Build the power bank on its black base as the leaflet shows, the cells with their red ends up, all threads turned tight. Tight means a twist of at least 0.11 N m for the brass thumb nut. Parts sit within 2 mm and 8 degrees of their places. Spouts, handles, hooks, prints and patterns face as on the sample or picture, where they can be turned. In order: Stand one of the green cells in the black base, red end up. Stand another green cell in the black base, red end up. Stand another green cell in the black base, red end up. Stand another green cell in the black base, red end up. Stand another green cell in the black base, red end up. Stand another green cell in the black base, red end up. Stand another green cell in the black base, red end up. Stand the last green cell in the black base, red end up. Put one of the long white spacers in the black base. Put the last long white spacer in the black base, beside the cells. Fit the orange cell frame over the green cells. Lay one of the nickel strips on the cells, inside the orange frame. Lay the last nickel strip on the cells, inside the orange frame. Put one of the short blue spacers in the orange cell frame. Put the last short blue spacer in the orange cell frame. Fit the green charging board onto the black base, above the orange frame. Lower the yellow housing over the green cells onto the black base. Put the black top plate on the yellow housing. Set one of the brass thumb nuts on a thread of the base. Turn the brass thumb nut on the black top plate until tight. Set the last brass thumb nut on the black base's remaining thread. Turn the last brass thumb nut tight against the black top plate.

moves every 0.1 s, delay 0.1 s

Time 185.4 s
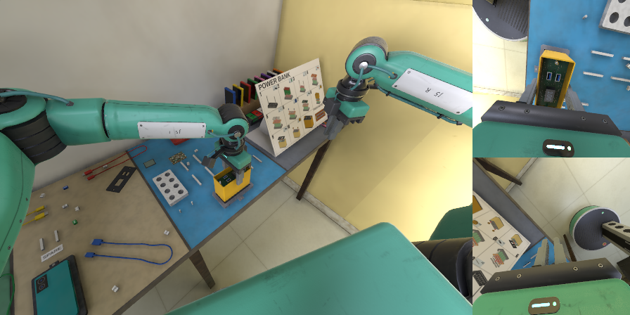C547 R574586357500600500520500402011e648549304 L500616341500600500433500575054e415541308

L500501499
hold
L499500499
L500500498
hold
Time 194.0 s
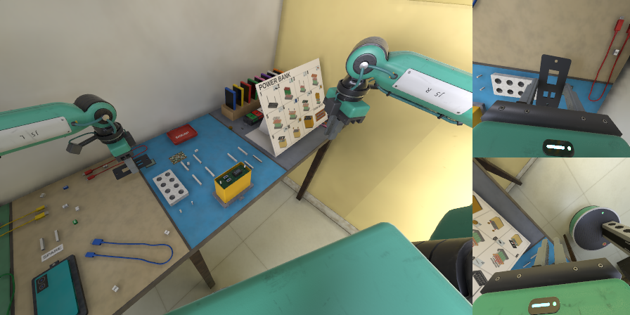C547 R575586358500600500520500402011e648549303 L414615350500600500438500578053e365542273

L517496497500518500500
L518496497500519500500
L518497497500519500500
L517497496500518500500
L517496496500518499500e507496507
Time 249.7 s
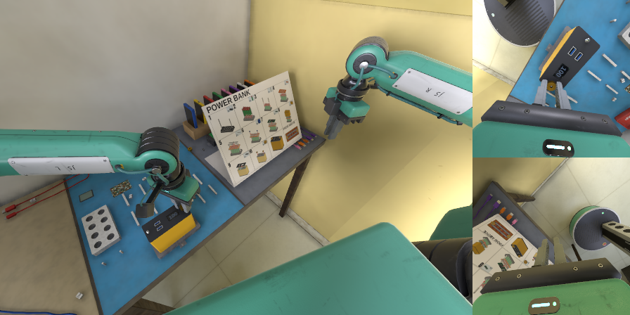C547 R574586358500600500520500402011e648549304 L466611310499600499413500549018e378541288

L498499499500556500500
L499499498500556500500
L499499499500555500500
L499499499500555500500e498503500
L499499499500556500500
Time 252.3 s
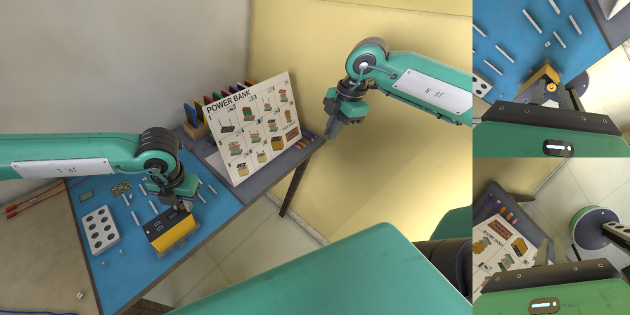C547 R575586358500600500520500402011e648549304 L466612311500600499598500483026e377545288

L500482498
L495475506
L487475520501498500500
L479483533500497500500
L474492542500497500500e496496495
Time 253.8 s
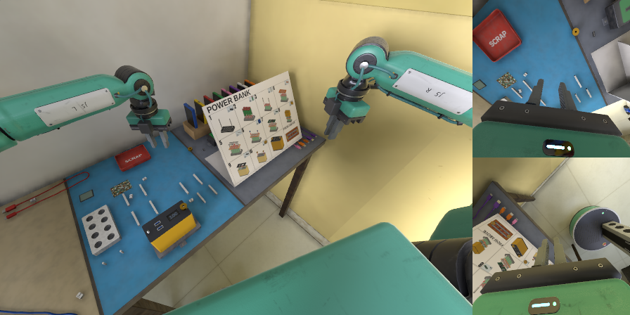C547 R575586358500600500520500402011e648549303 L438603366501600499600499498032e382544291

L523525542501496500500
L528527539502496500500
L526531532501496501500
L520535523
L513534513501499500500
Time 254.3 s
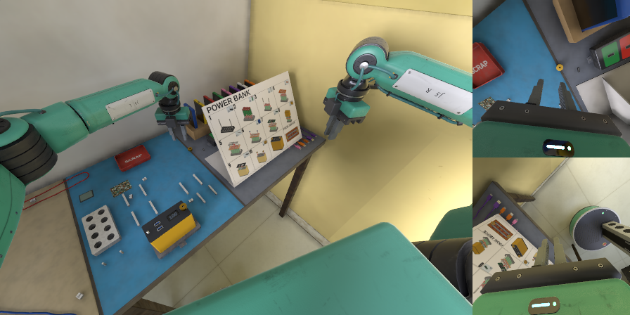C547 R575586357500600500520500402011e648549303 L447617388500600499600500505032e406553306

L506527505
L502516500
L500506499
hold
hold
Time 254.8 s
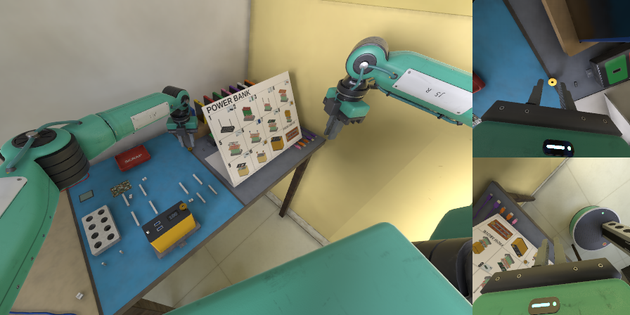C547 R574586357500600500520500402011e648549303 L451629392500600499600500506032e413560308

hold
hold
L500502497501497500500
L501506497501494500500
L500510497500493500500
L500511497500494500500
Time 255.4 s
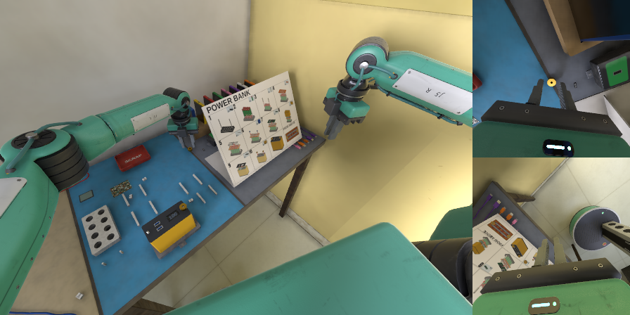C547 R574586357500600500520500402011e648549303 L451630392500600500599500511032e413561308

L500510498
L500507499
L500504498
hold
hold
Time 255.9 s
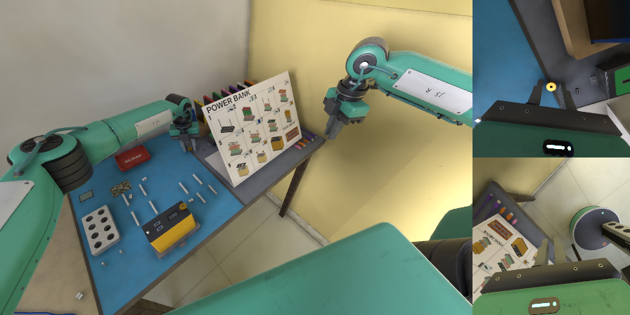C547 R574586357500600500520500402011e648549303 L452635392500600500599500516032e413563308

L499498499500500500468
hold
hold
hold
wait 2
L500488498
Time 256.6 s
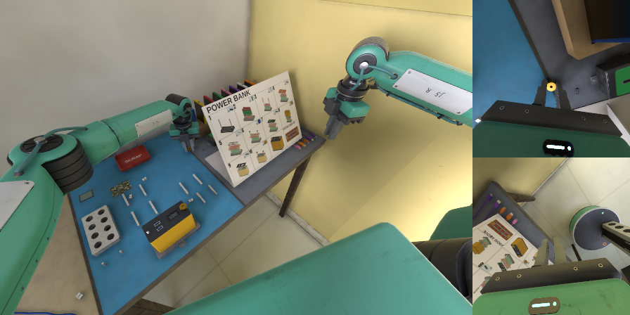C547 R574586357500600500520500402011e648549303 L451635392500600500599500516018e414563308

L499475498
L497461496500499500500
L494454492500497500500
L485455482500491500500
L476461471500486499500
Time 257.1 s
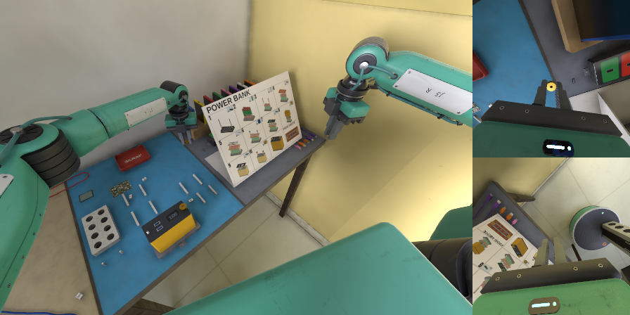C547 R574586357500600500520500402011e648549303 L450621390499600501598500518018e409555307

L471467465500483499500
L472471464499482500500
L478477467499481500500
L484483471499481500500
L488487474499481500500e480489484
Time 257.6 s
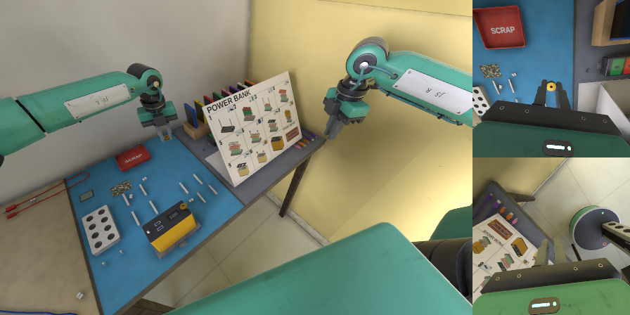C547 R575586357500600500520500402011e648549303 L438604374500600501589500546018e388545296

L491490476500481499500
L494492478500481499500
L496494479499481500500
L497494480499481500500
L498495481500481500500
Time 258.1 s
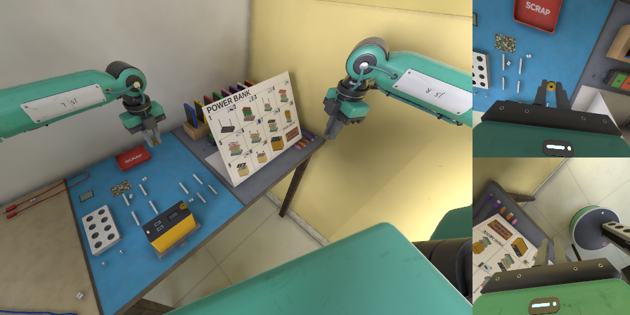C547 R575586358500600500520500402011e648549303 L434599362500600500567500574018e378540288

L499496482500481500500
L500497482500481500500
L500497483500481500500
L501497483500481500500
L502498483500481500500
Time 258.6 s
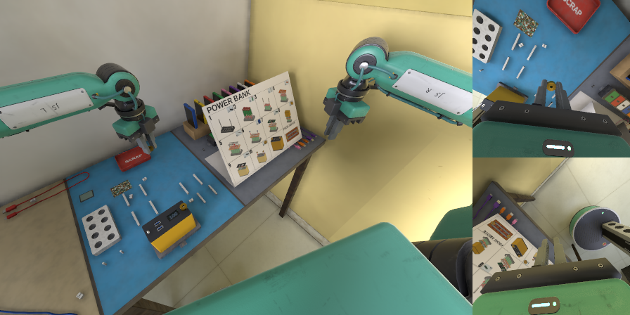C547 R575586358500600500520500402011e648549303 L434598353499600500536500593018e373538283

L502499483500481500500e496496495
L503499484499481499500e496494494
L503499484499481499500e496497495
L502499484500481500500e496498495
L502499484500481500500
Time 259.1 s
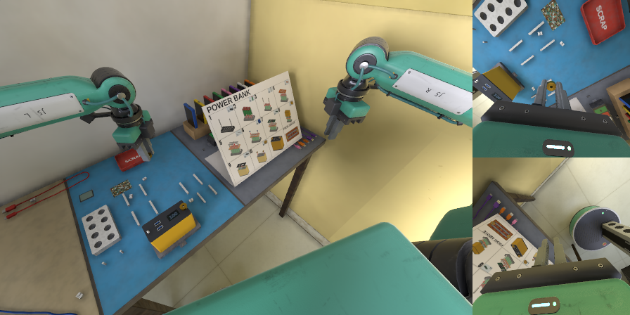C547 R575586358500600500520500402011e648549303 L435597345500600499501501600018e370536279

L503499484500481500500
L503499484500481500500
L503499484500481500500
L503499484500481500500
L503499484500481500500
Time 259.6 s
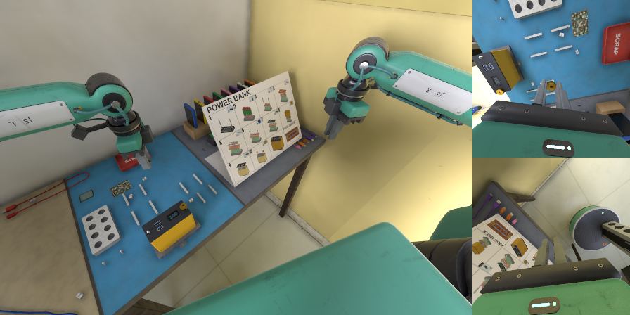C547 R575586358500600500520500402011e648549303 L437597337500600500466500594018e368534276

L503499484500481500500
L502499484499481500500
L502499484499481500500
L503500484500481500500e497495495
L503500484500481500500e497495495
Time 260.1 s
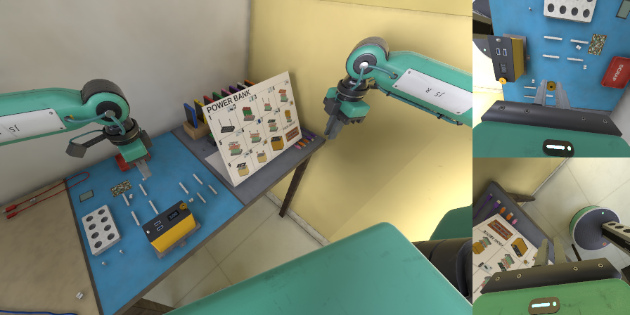C547 R575586358500600500520500402011e648549304 L439597329500600499435501576018e366533273

L503499484500481500500e497496495
L503499484500481500500e498496496
L503499484500481500500e498496496
L503499484500481500500e498497496
L503499484500482500500e498497496
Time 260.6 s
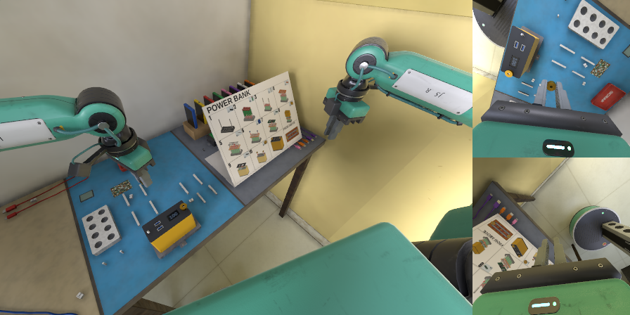C547 R575586358500600500520500402011e648549304 L441597321500600499413500549018e365530270

L503499485500482500500e498497496
L503499484500481500500e498497496
L502500484500481500500e498497496
L502500484500481500500e498496496
L503499484499481500500
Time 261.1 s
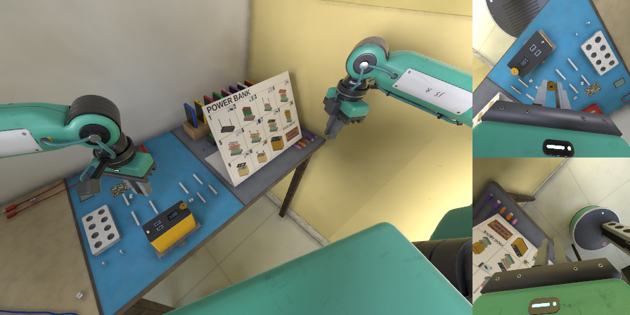C547 R575586358500600500520500402011e648549304 L443597313500600499401500515018e363528268

L503499484499481500500
L503499485500482500500
L501499490500489500500
hold
hold
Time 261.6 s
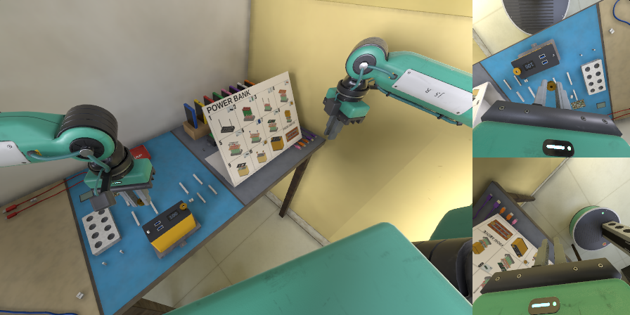C547 R575586358500600500520500402011e648549304 L444597306500600499401500484018e363527266

L500500499
hold
hold
hold
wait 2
L501500492501492500500
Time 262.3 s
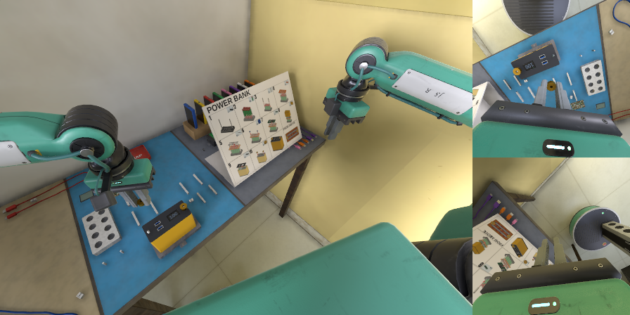C547 R575586358500600500520500402011e648549304 L445597306500600499401500484018e363527266

L503500486501484500500
L503499484500481500500
L503499484499481500500e500494497
L503499484500481500500e500493496
L503501484500481500500e500495497
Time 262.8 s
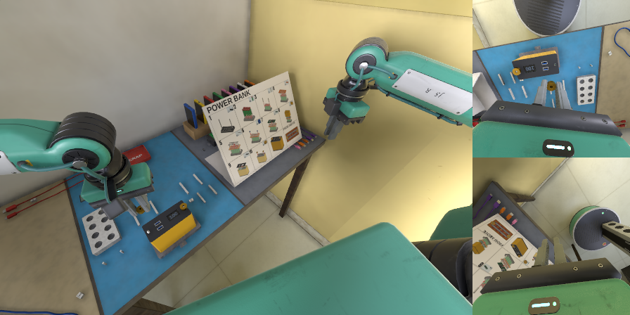C547 R575586358500600500520500402011e648549304 L446597300500600499409500460018e363525265

L502505485500482500500
L502509486500484500500
L501513491500489500500
L500515495
L499510498
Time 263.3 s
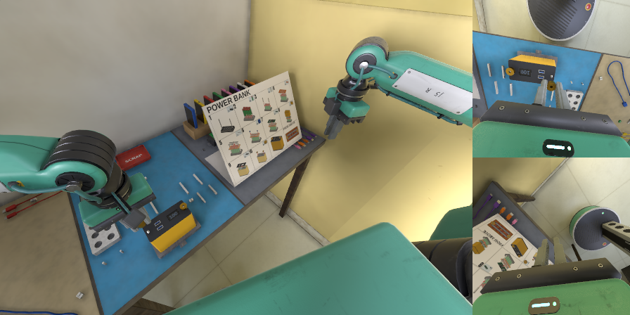C547 R575586358500600500520500402011e648549304 L448601294500600499425500434018e363524264

L500503499500500500500
hold
hold
L498502499
L498505499501500499500
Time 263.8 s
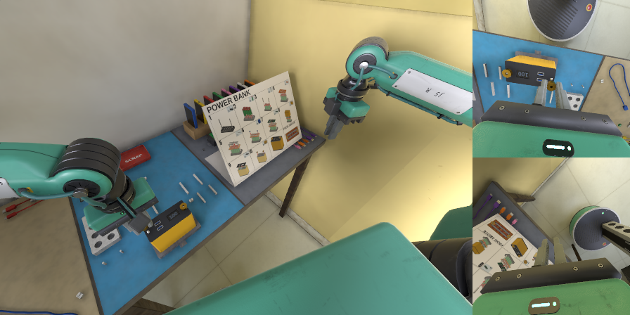C547 R575586358500600500520500402011e648549304 L448604293500600499425499434018e363526265

L499510499
L499512499
L499511499
L499507499
L500505499
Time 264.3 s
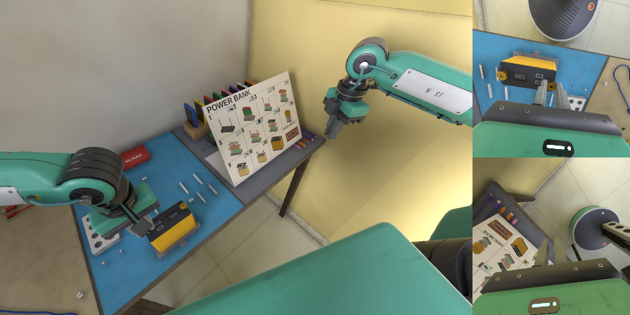C547 R575586358500600500520500402011e648549304 L447609294501600500425500434018e362529266

L500504499
hold
L499501498
hold
hold
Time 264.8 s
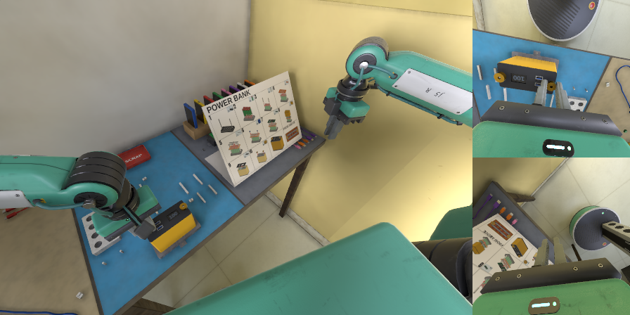C547 R575586358500600500520500402011e648549304 L447611294501600500425500434018e362530267

L499500499500508500500
L499500499500518500500e501499501
L499500499500533500500
L499501499500547500500
L499500498500553500500e500503501
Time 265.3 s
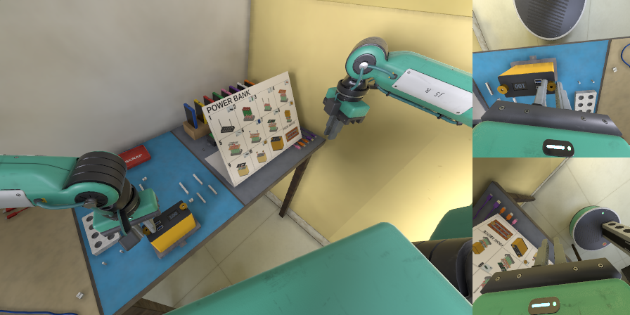C547 R575586358500600500520500402011e648549304 L447611294500600499406500465018e362530267

L499500498500554500500
L500500498500554500500e499501501
L500500498500554499500
L499500498500554499500
L499500498500554499500e500504500
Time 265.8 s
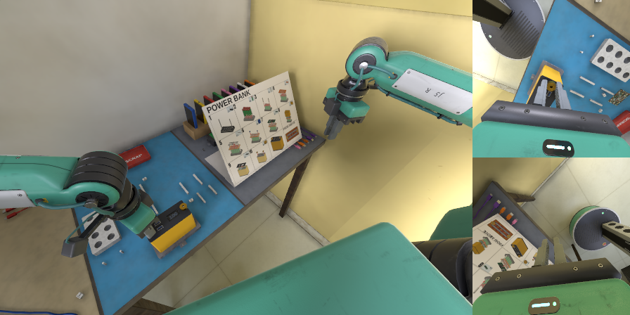C547 R575586358500600500520500402011e648549304 L447611294500600499420501560018e362532267

L499500498500554499500
L499500498500554500500e500502501
L499500498500554500500
L499500498500554500500e500503501
L499500498500554499500
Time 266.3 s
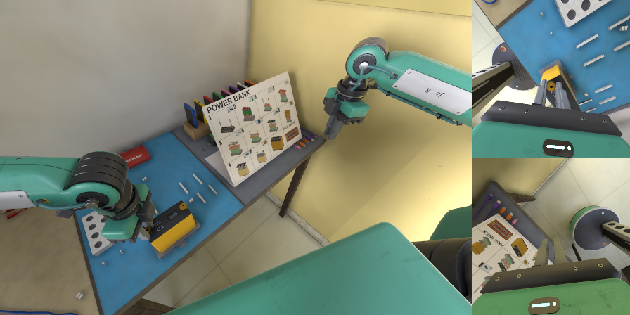C547 R575586358500600500520500402011e648549304 L447611293500600499507501600018e362533267

L499500498500554499500e501502500
L499500498500554500500
L499500498500554500500
L499500498500554500500e499502500
L499500498500554499500
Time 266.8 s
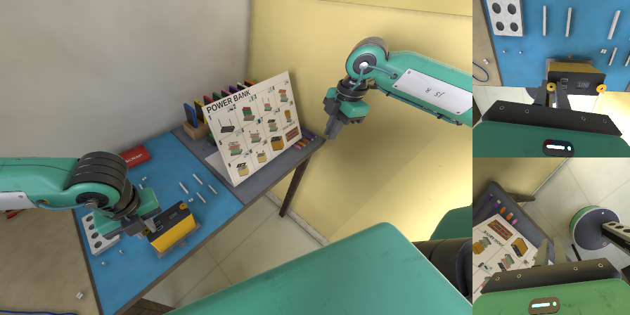C547 R575586358500600500520500402011e648549304 L447611293500600499588501548018e361535267

L499500498500554499500e499502499
L499500498500554500500
L499500498501554500500
L499500499500554500500e499501500
L499500499500554500500
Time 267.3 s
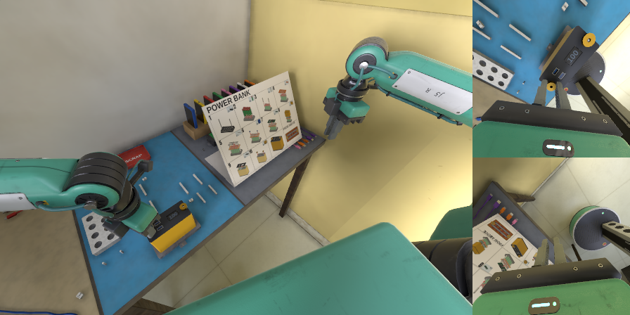C547 R575586358500600500520500402011e648549304 L447611293500600500587500452018e361536267

L499500498500550500500
L499500499500532499500
L499500499500512500500
hold
hold
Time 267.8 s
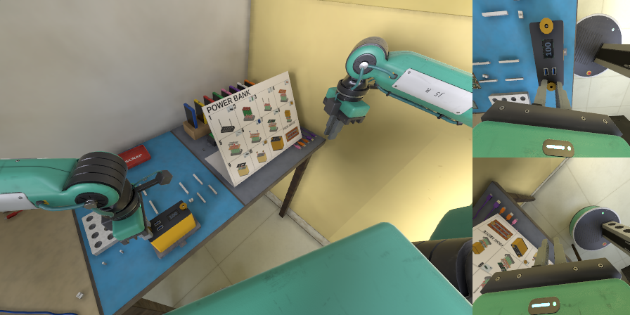C547 R575586358500600500520500402011e648549304 L447611294500600500546500411018e361537267

L499500498500500500510
L499500498500500500509
hold
hold
L500499499500498500500
L500499499500492500500e500496500
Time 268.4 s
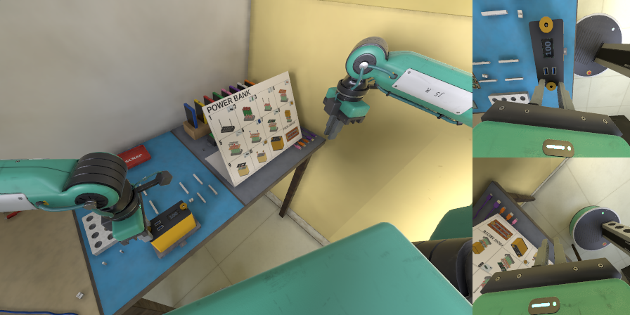C547 R575586358500600500520500402011e648549304 L447611293500600500546500411027e361537267

L500499499500482500500
L500499499500466500500
L499500499500452500500e501498500
L499500499500446500500
L500499498500445500500
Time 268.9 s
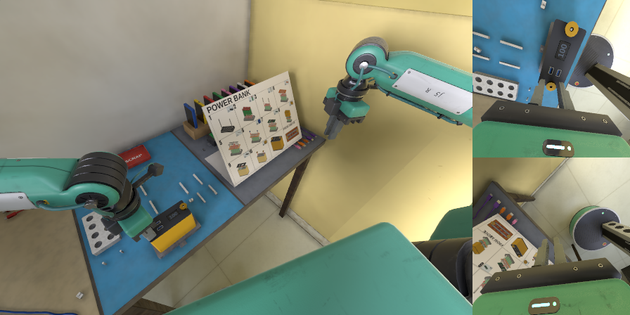C547 R575586358500600500520500402011e648549304 L447611293500600499582500442027e361535267

L500499498500445500500e502500501
L499500499500445501500
L499500499500444500500e501498500
L500500498500444500500
L500499498500445500500e501497500
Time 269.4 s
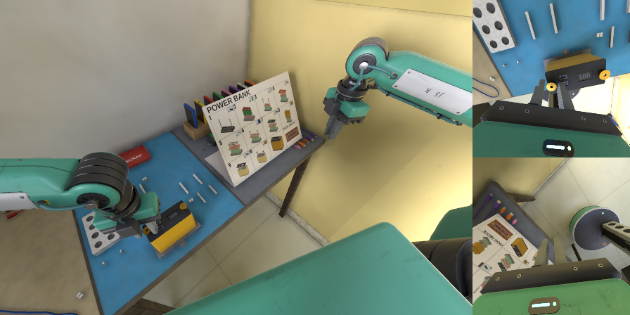C547 R575586358500600500520500402011e648549304 L447611293500600499592501540027e361535267

L500499499500445500500
L500499499500445500500
L500499499500444500500e501497500
L499499499500444500500
L499499499500445500500
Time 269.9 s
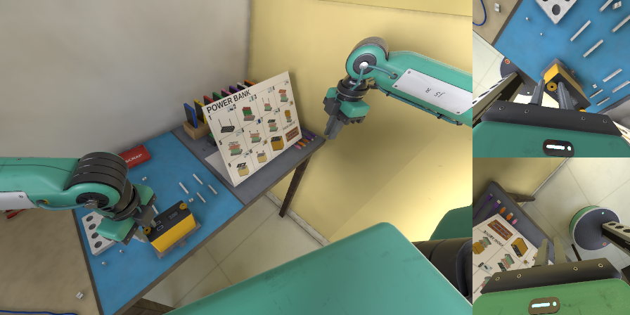C547 R575586358500600500520500402011e648549304 L448611293500600499513501599027e362533267

L500500499500445500500e502498501
L500500499500445500500
L499499499500445500500e501495499
L499500499500444500500
L500499499500444501500
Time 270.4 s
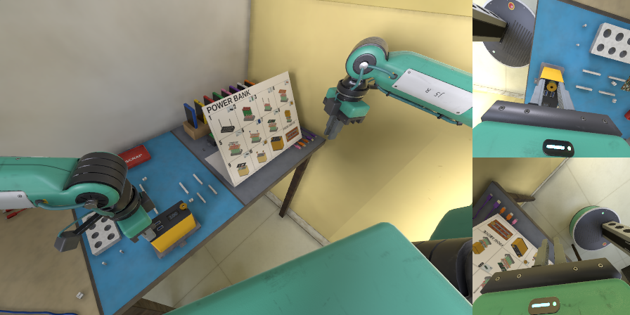C547 R575586358500600500520500402011e648549304 L448611293501600499422501563027e362532267

L500499499499445500500e502498501
L499499499500445500500
L499500499500445500500
L499500499500444500500e501498500
L499500499500444501500
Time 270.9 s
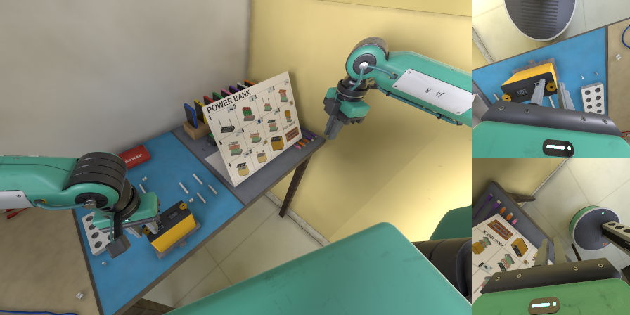C547 R575586358500600500520500402011e648549304 L448611293501600500406501465027e362531267

L499499498500445501500e502495501
L500499498500449500500
L500499499500467500500
hold
hold
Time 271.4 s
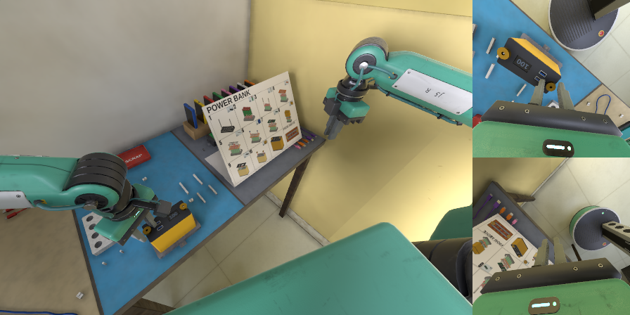C547 R575586358500600500520500402011e648549304 L447611293500600500468500405027e363529267

hold
L499500499500500500473
hold
hold
hold
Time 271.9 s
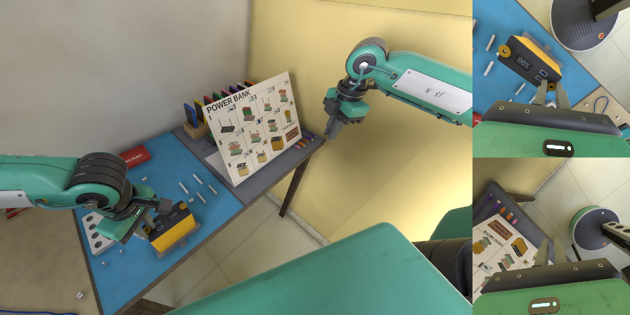C547 R575586358500600500520500402011e648549304 L447611294500600500470500405018e363529267

L500499498500508499500
L500499498500522499500e500500499
L500499498500536500500
L500499499500546500500
L500499499500552499500e499503500
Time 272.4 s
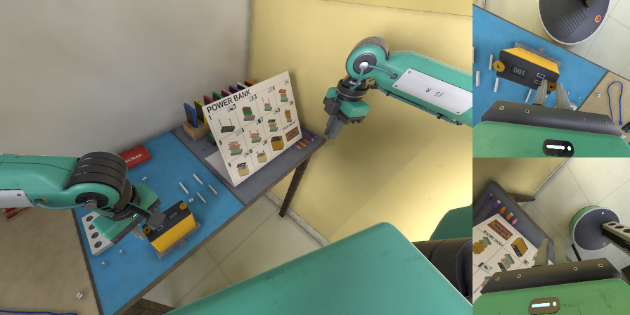C547 R575586358500600500520500402011e648549304 L448611293500600499436500423018e363529267

L499499499501554499500
L499499499501554500500
L500499498501554500500e499503500
L500499498500555499500
L500499498500555499500e500502500
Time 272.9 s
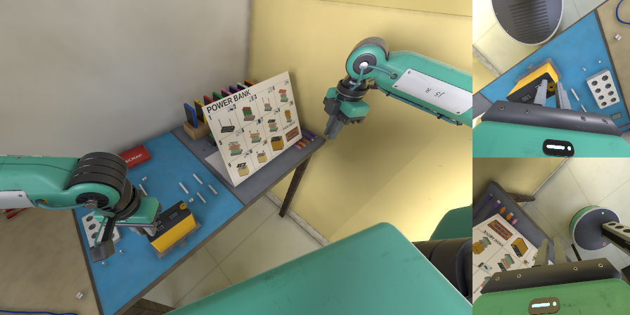C547 R575586358500600500520500402011e648549304 L448611293500600499401500512018e362531267

L500499498500554499500
L500499498500554499500
L500499498500554499500e500502500
L500499498500555499500
L500499498500555499500
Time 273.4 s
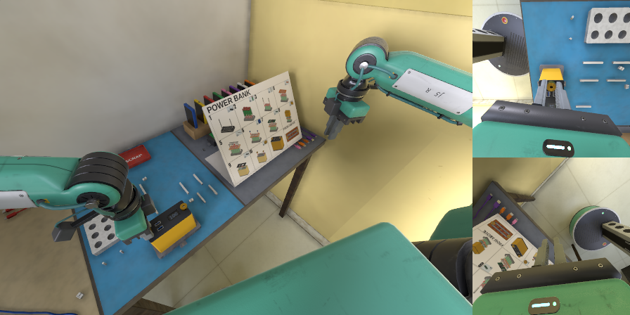C547 R575586358500600500520500402011e648549304 L448611293500600499457501590018e362532268

L499499498500554499500e499503499
L499499498500554499500
L499499498500554500500
L499499498500554500500e499501500
L499499498500555499500
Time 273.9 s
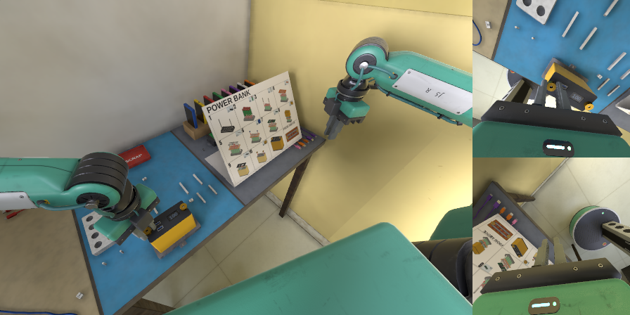C547 R575586358500600500520500402011e648549303 L448611293500600499554501584018e362534267

L499499498500555499500
L499499498501554500500e500501500
L499499499501554500500
L499499499500555500500
L499499498500555500500e498501499
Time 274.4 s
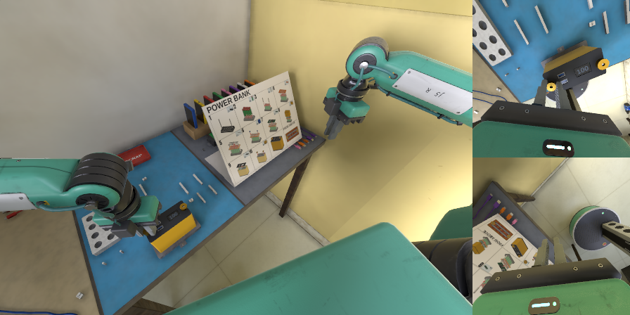C547 R575586358500600500520500402011e648549304 L447611293500600500600500499018e361535267

L499499498500554500500
L499499499500554500500
L499499499500554500500e498501499
L499499499500542499500
L499499498500521500500
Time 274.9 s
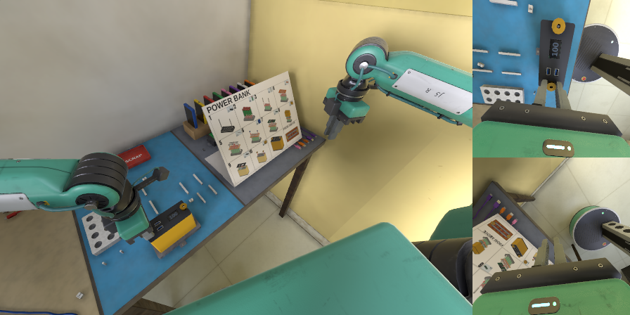C547 R575586358500600500520500402011e648549304 L447611293500600500554500416018e361536267

hold
hold
L499499499500500500510
L499499499500500500509
hold
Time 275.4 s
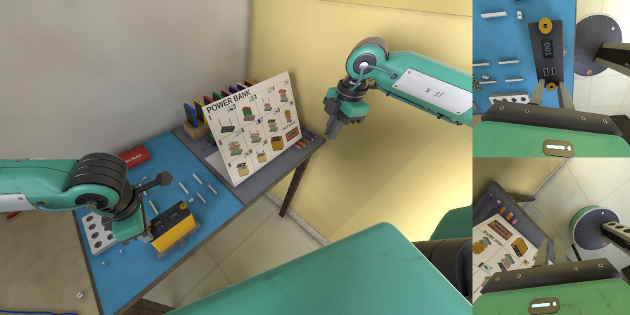C547 R575586358500600500520500402011e648549304 L447611293500600500545500410027e361536267

hold
L500499499500498500500
L500499498500491500500
L500500498500482500500
L500500498500467500500e501498501
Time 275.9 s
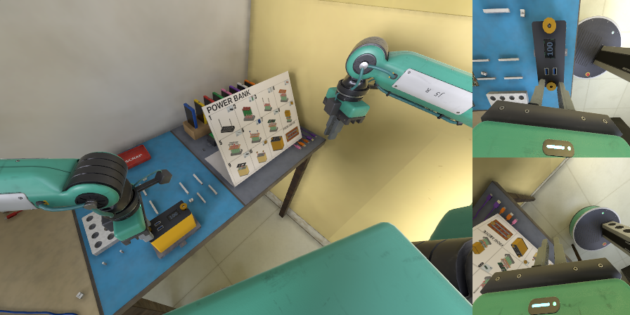C547 R575586358500600500520500402011e648549304 L447611293500600500553500415027e361536267

L500500499500453500500
L499499499500446500500
L499500498500444500500e502497500
L499500498500444500500
L500499499500445500500
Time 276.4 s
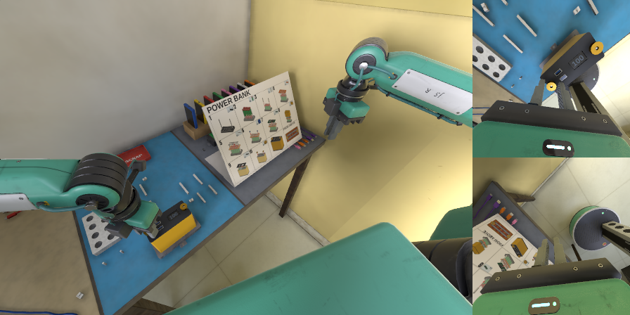C547 R575586358500600500520500402011e648549304 L448611293500600500599500489027e361535267

L500499499500445500500e501499501
L500500499500445500500
L500499498500444500500e501497500
L500499498500444500500
L500499499500445500500
